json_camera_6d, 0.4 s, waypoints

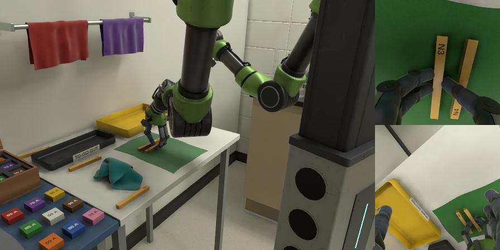R 18 -155 1333, -17 88 45, 42 48 -77, 126, tips 0 -75 146, 12 74 147, -12 74 147. L -122 75 1237, -2 93 37, -83 -22 52, 9, tips 0 14 145, 12 -12 146, -12 -12 146. Base. Camera 549, 2 -93 -37
{"right": {"position": [0.018, -0.155, 1.333], "rotation": [0.894, -0.058, 0.444, 0.415, 0.478, -0.774], "gripper": 0.126, "thumb": [0.000, -0.075, 0.146], "index": [0.012, 0.074, 0.147], "middle": [-0.012, 0.074, 0.147]}, "left": {"position": [-0.122, 0.075, 1.237], "rotation": [-0.565, 0.294, -0.771, -0.825, -0.223, 0.519], "gripper": 0.009, "thumb": [0.000, 0.014, 0.145], "index": [0.012, -0.012, 0.146], "middle": [-0.012, -0.012, 0.146]}, "base": [0.000, 0.000, 0.000]}

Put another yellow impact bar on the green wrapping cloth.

{"right": {"position": [0.018, -0.155, 1.333], "rotation": [0.894, -0.058, 0.444, 0.415, 0.478, -0.774], "gripper": 0.126, "thumb": [0.000, -0.075, 0.146], "index": [0.012, 0.074, 0.147], "middle": [-0.012, 0.074, 0.147]}, "left": {"position": [-0.122, 0.075, 1.237], "rotation": [-0.565, 0.294, -0.771, -0.825, -0.223, 0.519], "gripper": 0.015, "thumb": [0.000, 0.016, 0.145], "index": [0.012, -0.015, 0.147], "middle": [-0.012, -0.016, 0.146]}, "base": [0.000, 0.000, 0.000]}
